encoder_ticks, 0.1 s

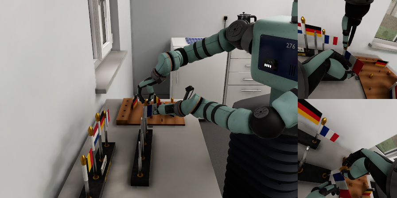R joints 37 58 -34 121 84 -140 151, 456 -318 166, 0 0 -100, 63 -78 0, 10, tips 12 27 104, 20 49 104, 5 50 105. L joints 63 -2 -78 72 13 -34 136, 391 -300 116, -20 -83 -53, -97 23 0, 13, tips 13 -26 105, 18 -52 105, 4 -52 105. Torso joints 272. Base. Camera 841 602 589, -37 -85 -38, -92 40 -1
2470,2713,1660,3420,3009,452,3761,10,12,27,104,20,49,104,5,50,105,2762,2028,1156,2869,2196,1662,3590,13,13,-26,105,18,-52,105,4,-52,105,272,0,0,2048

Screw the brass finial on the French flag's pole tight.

2492,2713,1638,3413,3059,398,3840,12,12,27,104,20,52,105,5,52,105,2762,2028,1156,2870,2196,1661,3590,13,13,-27,105,18,-52,105,4,-52,105,272,0,0,2048
